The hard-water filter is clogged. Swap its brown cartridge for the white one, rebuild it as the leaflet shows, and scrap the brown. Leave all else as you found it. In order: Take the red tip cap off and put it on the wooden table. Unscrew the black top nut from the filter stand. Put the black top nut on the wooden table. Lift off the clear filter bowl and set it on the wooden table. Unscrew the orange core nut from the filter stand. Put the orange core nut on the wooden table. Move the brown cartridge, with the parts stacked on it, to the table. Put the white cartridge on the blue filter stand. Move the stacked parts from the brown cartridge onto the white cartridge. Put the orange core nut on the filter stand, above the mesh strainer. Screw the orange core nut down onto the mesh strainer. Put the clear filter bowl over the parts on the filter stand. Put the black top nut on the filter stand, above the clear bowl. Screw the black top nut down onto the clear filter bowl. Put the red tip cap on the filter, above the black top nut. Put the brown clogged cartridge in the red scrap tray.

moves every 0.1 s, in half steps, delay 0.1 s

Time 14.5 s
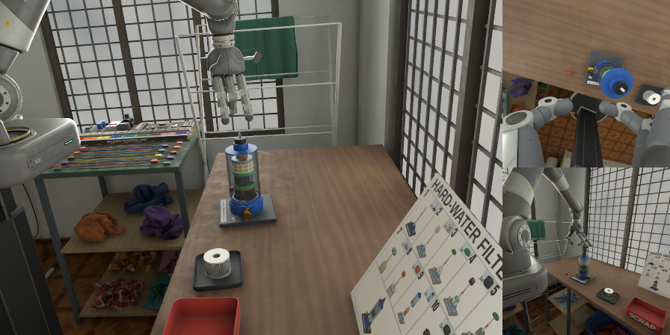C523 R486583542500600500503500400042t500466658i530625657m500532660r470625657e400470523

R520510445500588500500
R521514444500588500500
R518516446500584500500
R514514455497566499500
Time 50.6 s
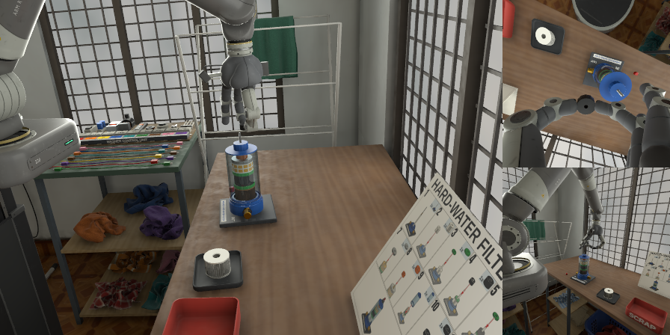C523 R498585504500600500490500599026t500474657i530604672m500523660r470611668e412472484

R518528443499588498500t500501499i500508495m500498499r500506495
R515542445499588498500i500507496r500505496
R513560449500588500500i500506496r500502498
R513576454500586500500r500499500
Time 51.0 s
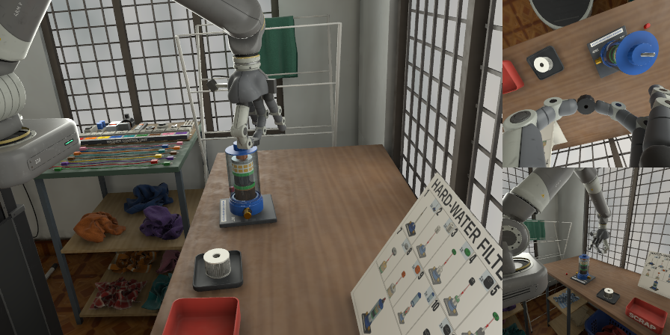C523 R501592493500600500548500588027t500474657i530613666m500524660r470617663e414474483

R513592461500582500500i500503498r500499500
R510604467499578498500
R506610475499568498500i500501499
R504610483499558498500i500503497r500501500
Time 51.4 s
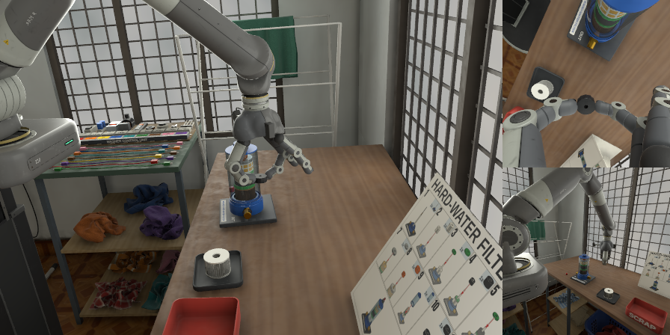C523 R503617484499600500593501537027t500474657i530617664m500524660r470616663e427486484

R504612491499550498500
R501612494501542497500i500506495r500501500
R499602498501534497500
R498586501499526498500r500501499
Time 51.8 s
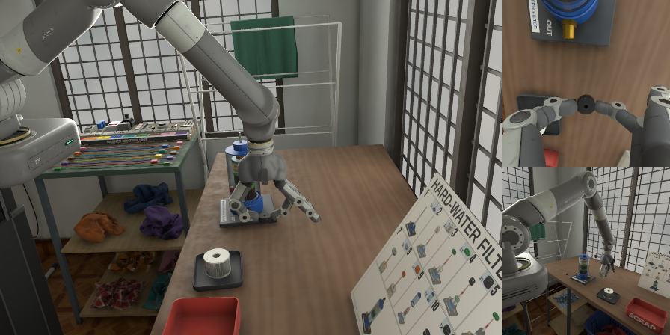C523 R504641482499600500600501503027t500474657i530616664m500524660r470618663e437499486

R499566503499514498500r500502498
R499548503501504497500
R500530500
R500518500
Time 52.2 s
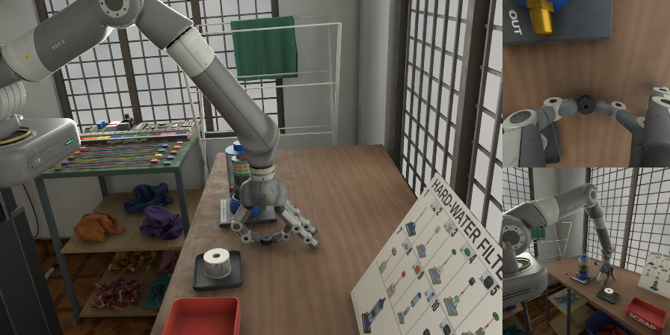C523 R504652482500600500600500496027t500474657i530617664m500524660r470616664e441507486

hold
hold
R498504501
hold
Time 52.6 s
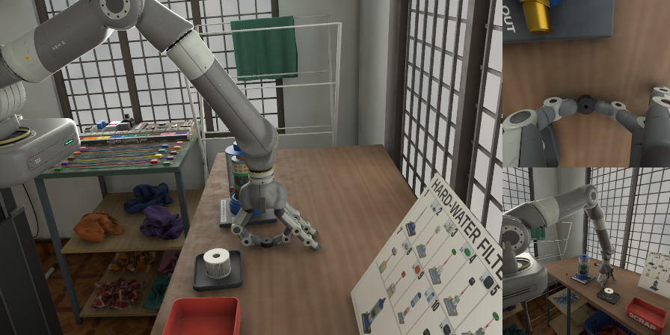C523 R504653482501600500600499496027t500474657i530617663m500524660r470617664e441507486

R498502501499502503500t500501500i500502498m500499499r500502498
Rt500501500i500501499m500499500r500501499
Rt500499500i500501500m500501500r500501500
Rt500498500i500501499m500502500
